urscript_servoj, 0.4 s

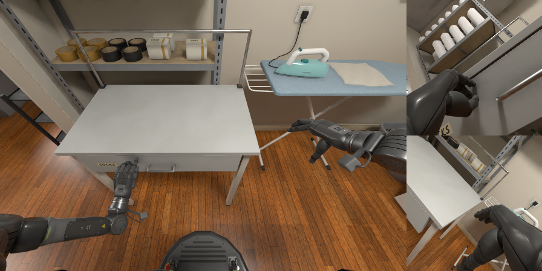R joints 34 98 -49 130 56 -24 35, 392 -326 964, 26 10 -96, 89 36 28, 96, tips 15 -12 123, 22 106 124, 4 107 126, -13 107 122, -28 104 102. L joints 32 51 -102 83 -81 -84 149, 422 298 738, 90 -5 -43, -43 3 -90, 6, tips 17 -51 120, 20 -93 128, 4 -52 124, -13 -72 122, -28 -75 109. Torso joints 300. Base. Head 0 49. Camera 78 -1 1386, 64 0 -77, 0 -100 0
servoj([0.5928, 1.7094, -0.8517, 2.2744, 0.9753, -0.4143, 0.6105]) # right
rq_move(0) # right
set_thumb([0.015, -0.012, 0.123]) # right
set_index([0.022, 0.106, 0.124]) # right
set_middle([0.004, 0.107, 0.126]) # right
set_ring([-0.013, 0.107, 0.122]) # right
set_little([-0.028, 0.104, 0.102]) # right
servoj([0.5625, 0.8864, -1.7798, 1.4425, -1.4199, -1.4626, 2.6058]) # left
rq_move(238) # left
set_thumb([0.017, -0.051, 0.120]) # left
set_index([0.020, -0.093, 0.128]) # left
set_middle([0.004, -0.052, 0.124]) # left
set_ring([-0.013, -0.072, 0.122]) # left
set_little([-0.028, -0.075, 0.109]) # left
set_torso([0.300])
set_base([0.000, 0.000, 0.0000])
set_head([-0.0014, 0.8486])

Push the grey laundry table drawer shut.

servoj([0.5910, 1.6975, -0.8441, 2.2675, 0.9854, -0.4249, 0.5985]) # right
servoj([0.5904, 0.8835, -1.7682, 1.4370, -1.3773, -1.3953, 2.5992]) # left
rq_move(249) # left
set_thumb([0.017, -0.052, 0.120]) # left
set_index([0.021, -0.093, 0.127]) # left
set_middle([0.004, -0.051, 0.123]) # left
set_little([-0.028, -0.074, 0.109]) # left
set_base([0.000, 0.000, 0.0001])
